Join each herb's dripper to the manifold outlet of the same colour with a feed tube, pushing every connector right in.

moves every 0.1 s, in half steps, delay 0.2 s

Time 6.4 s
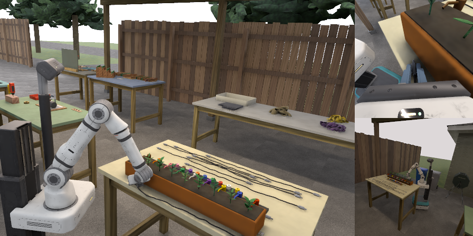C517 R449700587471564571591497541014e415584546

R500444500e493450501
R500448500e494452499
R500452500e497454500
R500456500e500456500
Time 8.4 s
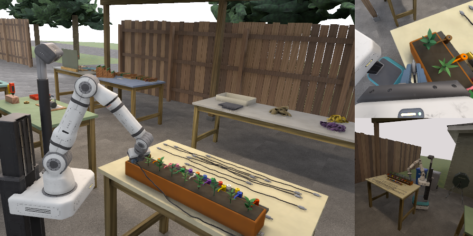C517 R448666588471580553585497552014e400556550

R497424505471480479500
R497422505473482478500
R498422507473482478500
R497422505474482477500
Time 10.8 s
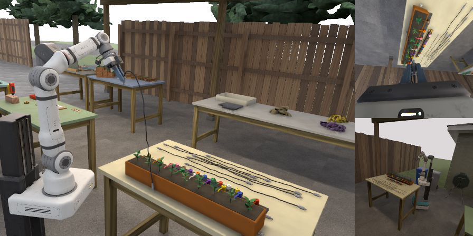C517 R431555602554583484529499596014e356549539

R484426512495490481500
R487438510498492484500
R492454509499494488500
R494466505498496491500
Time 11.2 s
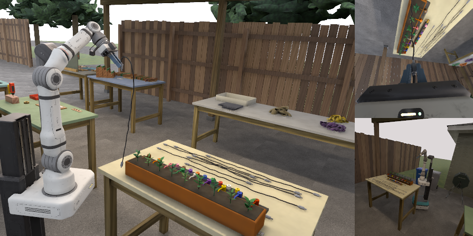C517 R427538605566573486521500598014e359548542

R497482502
R500494500499498498500
hold
hold
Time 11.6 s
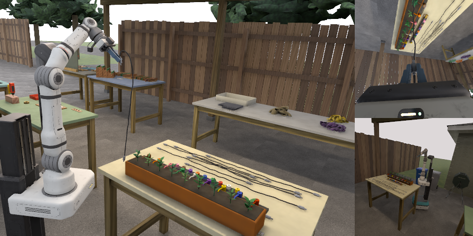C517 R426532606570570487518500598014e360548544

hold
hold
hold
hold
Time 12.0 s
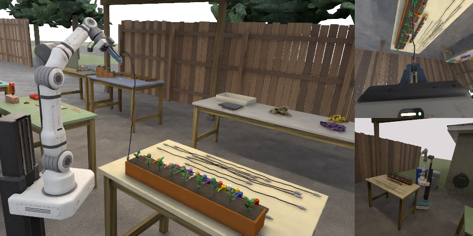C517 R426532606570570487518500598014e360548544

hold
B500500501
B500500504
B500500508
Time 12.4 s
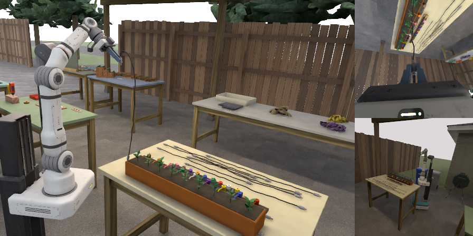C517 R426532606570570487518500598014e360548544

B500500515
B500500523
R498500501 B500500530
B501500536
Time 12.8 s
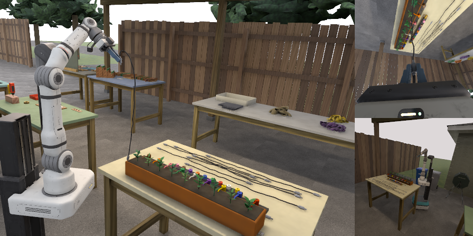C517 R425532607571570488517500599014e360548544

B501500543
B500500550
B500499556
R497498500 B500500561
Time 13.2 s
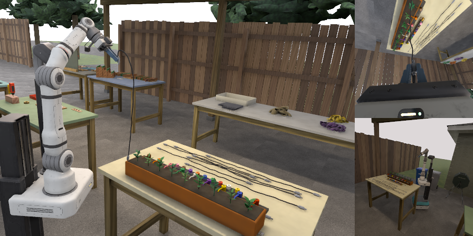C517 R421532612571570493510500599014e360548545

B501500567
B500499573
B500499579
R498500501 B500499584
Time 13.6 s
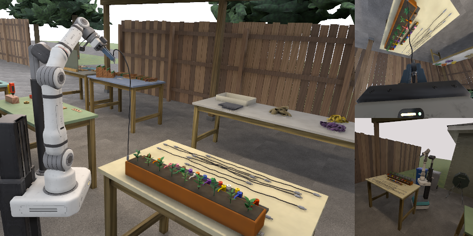C517 R413532621571570501498500600014e360548547

B501499591
B501498596
B500497600
R496498495 B501498606
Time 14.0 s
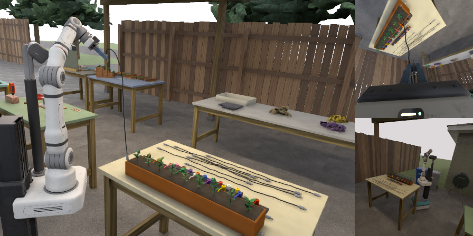C517 R400532632570570513482500598014e360548550

B502498612
B501496615
B500496618
R498498494502498499500 B502498621
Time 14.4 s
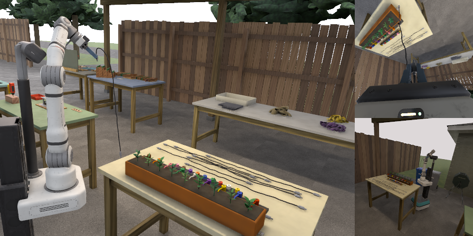C517 R382533642566570526463500593014e360548553

B501496624
B499492622
B502496620
R501500507 B505498621
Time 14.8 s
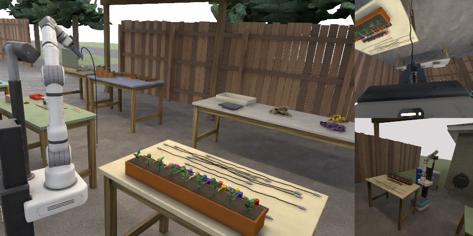C517 R357533647558570542441501580014e358548556

B502491616
B501490620
B503495621
B501491625
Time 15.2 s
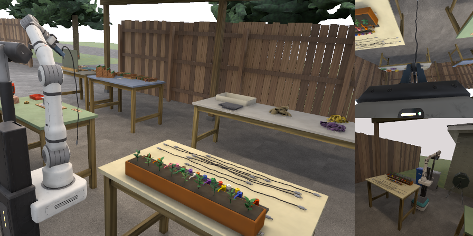C517 R332532645545569556422500563014e355548559

B498486620
B501491617
B502493621
B499487616
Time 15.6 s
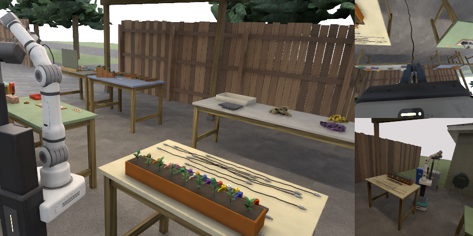C517 R307531637528569567408499539014e352548561

B499486620
B502491622
B500486621
R497502500 B496482613
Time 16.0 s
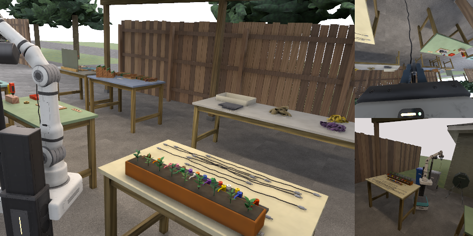C517 R283531625509569572401498514014e347548562

B499488604
B500489605
B499483598
B500484598
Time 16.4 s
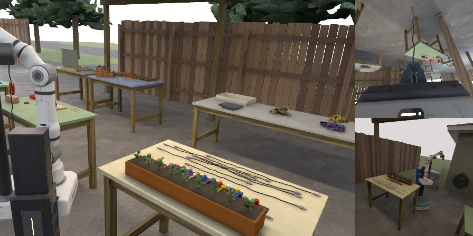C517 R263532607490569571401499487014e343548562

B503487600
B502483600
B500480592
B503484585
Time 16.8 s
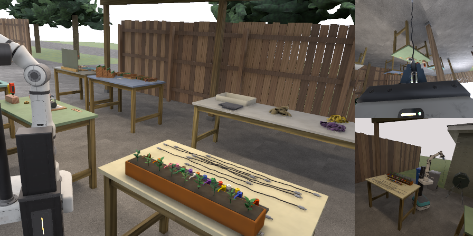C517 R250533588476570567406500466014e339548561

B504484586
R484506502 B501479577
B502480571
B504483567
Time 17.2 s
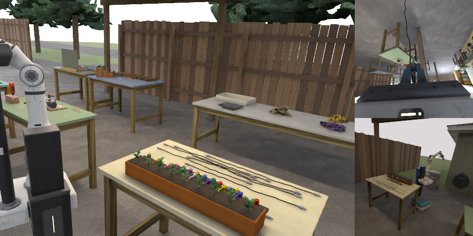C517 R244533567464570562414501449014e336548558

B504480564
B503478559
B505480554
B505480554
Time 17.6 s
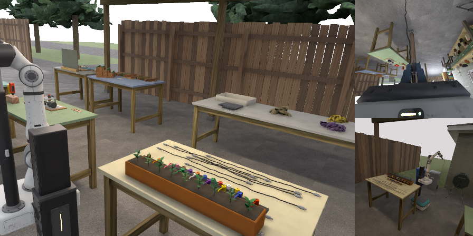C517 R244533552455570556422500437014e335548556

R492504499 B505478549
R507498502500502500500 B504478546
B504478542
B503478537
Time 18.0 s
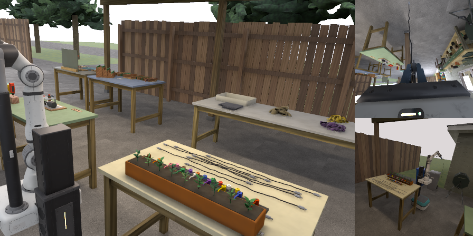C517 R245532543450569551428500430014e334548555

B502477529
R505498503 B502478523
hold
B503477509
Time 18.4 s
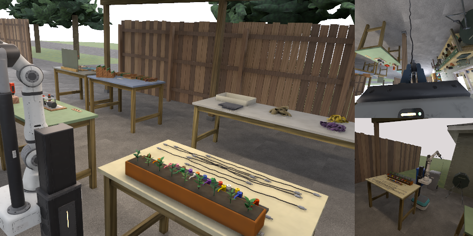C517 R244532537447570549432500427014e333548554

B507477500
B512477491
R497500505 B517478487
B521479483
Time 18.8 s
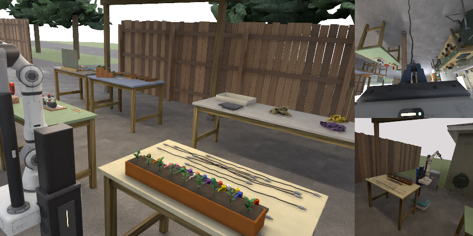C517 R243532539448570549431500427014e332548555

B525479476
R500500503 B530479469
B534479461
B539480454
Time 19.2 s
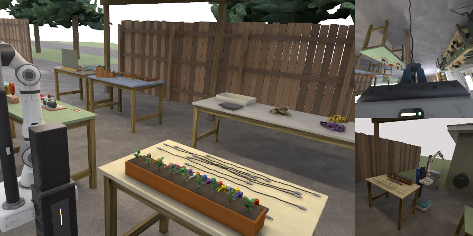C517 R236532553452570553426500433014e327548562

R498500501 B543480446
R500500503 B547480440
R499500506 B550481433
B553481427
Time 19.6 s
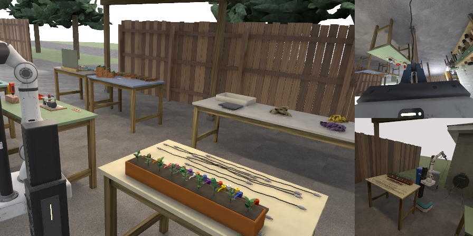C517 R227532579459570559418500443014e318548574

B556481421
B559482418
B561482416
B564481414
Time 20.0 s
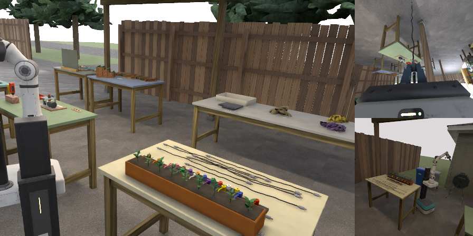C517 R220532616471570565409500460014e309548593

B566482412
B565485411
B567482410
B568481410
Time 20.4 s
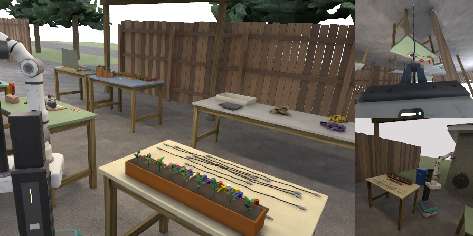C517 R221532660487570570402500481014e303548617

B565486413
B564485413
R493500495502502499500 B566481422
B563483420
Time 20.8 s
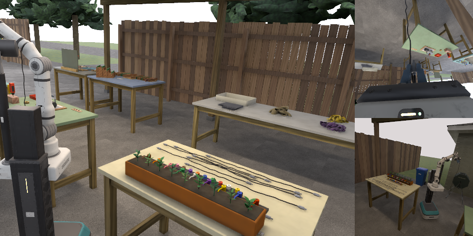C517 R232532704505570571400500507014e302548642

B558487421
B558482428
B556481429
B550484428
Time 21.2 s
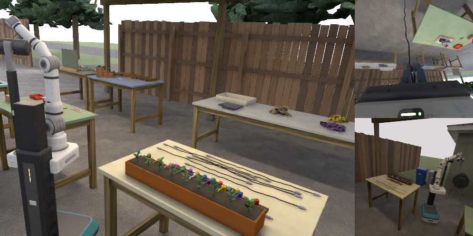C517 R251532743522569569404501530014e306548668

B548482431
B546479440
B541480441
R498500497 B535481445
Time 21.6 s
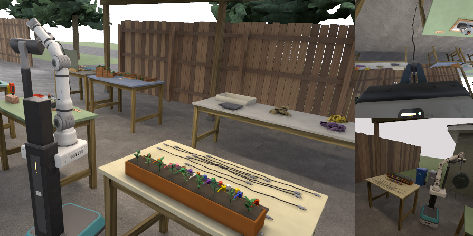C517 R276532773535569563412501548014e314548689

B533478455
B529477461
B523479465
B519478474
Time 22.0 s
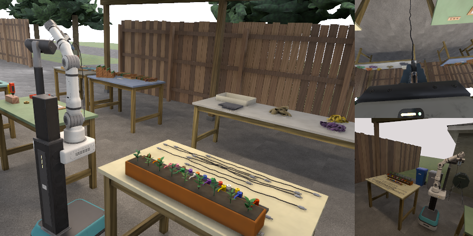C517 R299532792543570557420500560014e324548704

R496500498 B516476483
B511477489
R496500498500498500500 B506477496
B503476502
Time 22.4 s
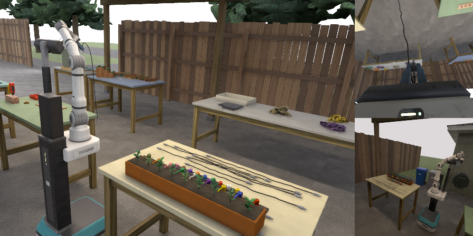C517 R313532801548570553426500567014e330548711

B504476503
R502498499 B510476503
R501500504 B518476504
B527477510
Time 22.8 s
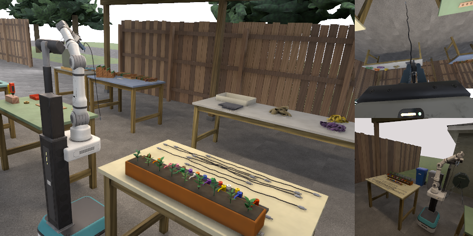C517 R314532802548570553426500568014e332548713

B535479515
B542479517
B548480518
R501500502 B553481519
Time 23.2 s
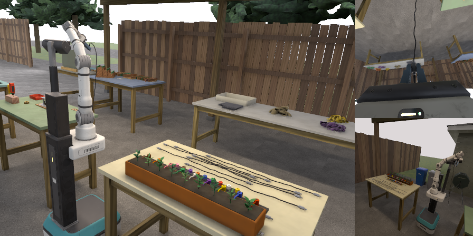C517 R324532811550570552428500569014e338548721

B556482519
B558483519
B559484519
B558484519
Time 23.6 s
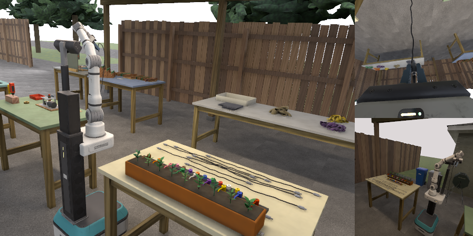C517 R338532828550570552428500569014e351548736

B555485519
B552486519
B547486519
B540487519
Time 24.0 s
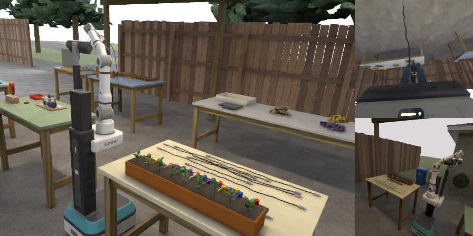C517 R352532845549570552428500569014e366548754

B533487519
B525487519
B516487519
B507487519
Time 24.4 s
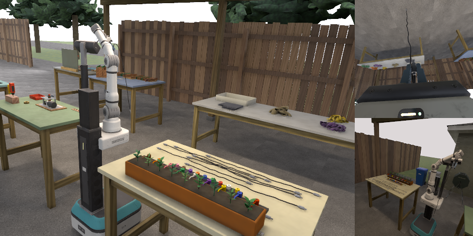C517 R362532857549570552428500569014e376548767

B503488518
hold
R501500504 B503488510
B504488508
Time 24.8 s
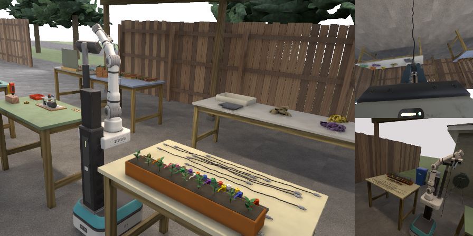C517 R361532858549570553426500568014e379548770

R501500502 B505488507
B505488507
B506488507
B507488507
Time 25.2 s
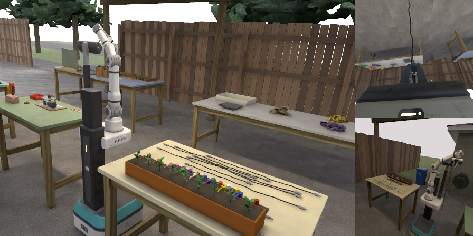C517 R362532861548570553426500568014e379548772

B508488507
B509488507
B510488507
B511488507
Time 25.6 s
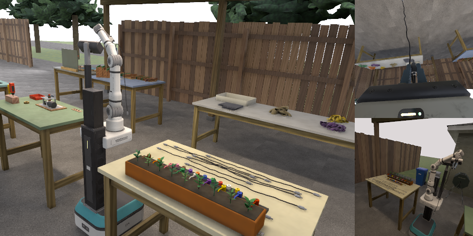C517 R364532863548570553426500568014e381548774

B511488507
B511488507
B511488507
B512488507
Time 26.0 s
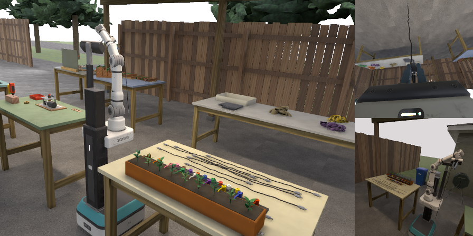C517 R367532866548570553426500568014e384548777

B512488507
B512489507
B511489508
B511489508
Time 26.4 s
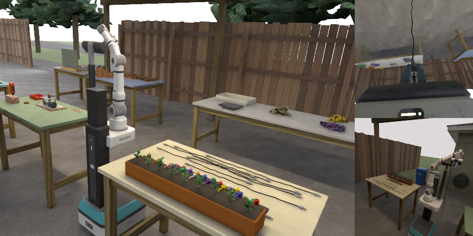C517 R370532870548570553426500568014e387548781

B511489508
B510489508
B509489508
B509489508
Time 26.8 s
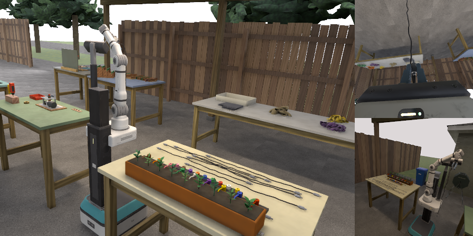C517 R373532873548570553426500568014e389548784

B508489508
B507489508
B506489508
B505489508
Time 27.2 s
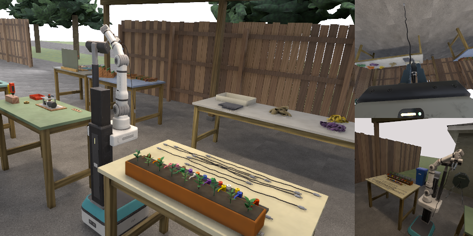C517 R375532876548570553426500568014e392548787

B504489508
hold
B502489508
hold
